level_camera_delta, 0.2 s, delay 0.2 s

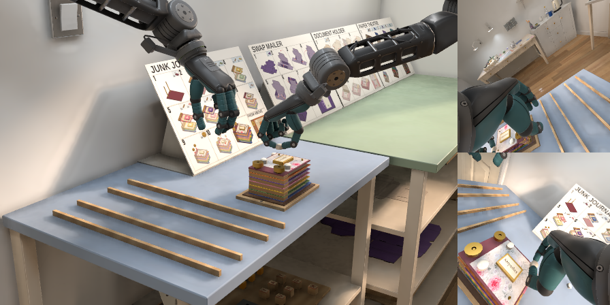R 119 408 1251, 0 100 -1, -94 0 35, 4, tips 18 33 106, 18 59 108, 6 45 63, -10 43 56. L -35 302 1083, 0 100 0, -82 0 57, 33, tips 15 -23 124, 24 -71 125, 6 -71 125, -10 -40 66. Base. Camera 496, 0 32 95, 100 0 0

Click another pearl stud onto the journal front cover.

R500507501500500500496t499506497i501492496m500499501r500500500 L500500500500500500499t501500500i500500500m500500499r500500499 B500500500
